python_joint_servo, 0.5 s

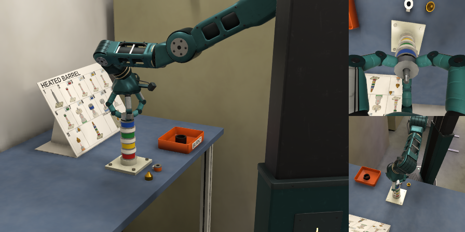R joints -61 53 35 -37 -105 -69, 393 424 173, 0 0 -100, -57 82 0, 35, tips 0 -26 136, 22 13 136, -22 13 136. Torso joints 840. Base. Camera -1011 436 652, 94 -11 -32, -12 -99 0
arm.servo_j([-1.057, 0.923, 0.619, -0.644, -1.833, -1.197])
arm.gripper.move(0.035)
arm.move_thumb(0.000, -0.026, 0.136)
arm.move_index(0.022, 0.013, 0.136)
arm.move_middle(-0.022, 0.013, 0.136)
torso.move(0.840)
base.move(0.000, 0.000, 0.000)

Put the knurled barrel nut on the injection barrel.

arm.servo_j([-1.065, 0.837, 0.801, -0.690, -1.797, -1.400])
arm.gripper.move(0.038)
arm.move_thumb(0.000, -0.027, 0.136)
arm.move_index(0.024, 0.014, 0.136)
arm.move_middle(-0.024, 0.014, 0.136)
